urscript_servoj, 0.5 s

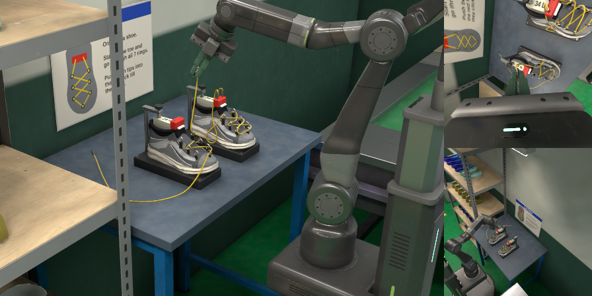R joints -17 -3 81 -2 72 84, 462 50 290, 48 12 -87, -79 -37 -48, 4. Torso joints 302. Base. Camera -530 1361 859, 51 -74 -44, -82 -58 3
servoj([-0.3006, -0.0529, 1.4188, -0.0294, 1.2642, 1.4592])
rq_move(245)
set_torso([0.302])
set_base([0.000, 0.000, 0.0000])

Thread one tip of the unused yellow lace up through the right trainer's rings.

servoj([-0.1958, 0.1284, 0.8932, -0.0553, 1.7636, 1.1400])
rq_move(255)
set_base([0.000, 0.000, 0.0002])
